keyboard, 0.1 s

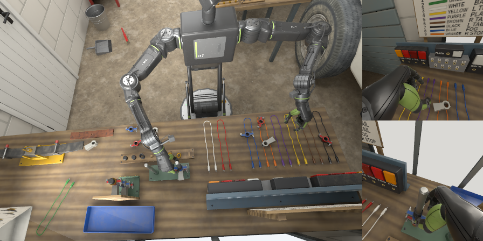R -127 1003 192, 44 90 3, 5 0 -100, 20, tips 15 22 124, 15 72 125, 7 43 73, -10 40 64, -22 40 57. L 455 952 371, -37 89 -28, -61 0 79, 24, tips 15 -20 124, 15 -74 125, 7 -43 74, -10 -41 65, -21 -40 59. Base. Camera 1167, -10 91 41, 99 11 0

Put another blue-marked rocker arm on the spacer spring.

R> a10 r11 w5 q1 z7 thumb 0 -9 0 index -1 8 0
